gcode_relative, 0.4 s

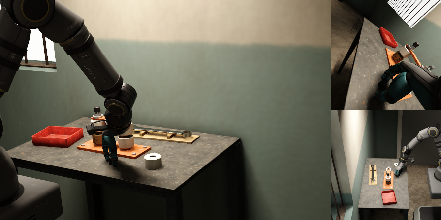R 415 -60 812, 0 0 -100, 65 76 0, 34, tips 13 16 104, 20 61 105, 6 63 105. Base. Camera -609 -860 1319, 82 50 -28, 51 -86 -6

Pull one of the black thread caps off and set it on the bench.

G91 G1 X0.5 Y0.0 Z5.2 A0.0 B0.0 C0.0 S27.7
M100 (thumb) 0.9 10.4 -0.9
M100 (index) -0.3 -3.2 -0.1
M100 (middle) -0.1 -3.0 -1.2
